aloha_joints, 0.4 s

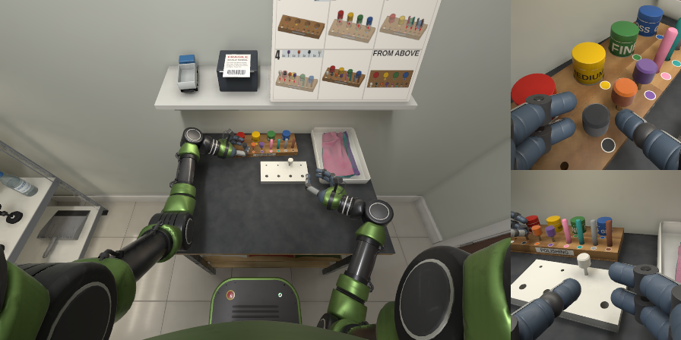R joints 29 -16 117 77 -93 23, 501 -214 126, 89 32 -31, 34 -94 0, 22, tips 0 -21 146, 12 19 147, -12 19 147. L joints 1 25 68 64 -94 21, 694 51 63, 58 -61 -54, -74 -67 -5, 31, tips 0 24 145, 12 -24 147, -12 -23 146. Torso joints 595. Base. Head 0 57. Camera 103 0 787, 54 0 -84, 0 -100 0
[0.025, 0.429, 1.182, 1.117, -1.638, 0.362, 0.24, 0.000, 0.024, 0.145, 0.012, -0.024, 0.147, -0.012, -0.023, 0.146, 0.499, -0.277, 2.044, 1.338, -1.614, 0.397, 0.18, 0.000, -0.021, 0.146, 0.012, 0.019, 0.147, -0.012, 0.019, 0.147, 0.595, 0.000, 0.000, 0.000, -0.001, 1.000]

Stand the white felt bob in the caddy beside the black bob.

[0.024, 0.411, 1.289, 1.124, -1.677, 0.443, 0.25, 0.000, 0.025, 0.145, 0.012, -0.024, 0.147, -0.012, -0.024, 0.146, 0.499, -0.277, 2.044, 1.338, -1.615, 0.397, 0.18, 0.000, -0.021, 0.146, 0.012, 0.019, 0.147, -0.012, 0.019, 0.147, 0.595, 0.000, 0.000, 0.000, -0.001, 1.000]
